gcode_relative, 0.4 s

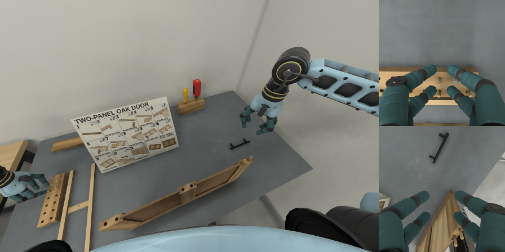R 398 -277 300, -1 0 -100, -71 -71 0, 36, tips 19 -26 131, 19 26 131, -19 26 131, -19 -26 131. L 324 632 59, -1 0 -100, 96 27 -1, 14, tips 19 15 131, 19 -15 131, -19 -16 131, -19 16 131. Base. Camera 128 -7 665, 62 -7 -78, -10 -99 0

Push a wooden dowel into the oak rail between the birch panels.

T1 G91 G1 X0.3 Y0.0 Z-0.1 A0.0 B0.0 C0.0 S35.6
T2 G91 G1 X-6.0 Y2.7 Z-11.3 A-0.1 B-0.4 C0.0 S14.4
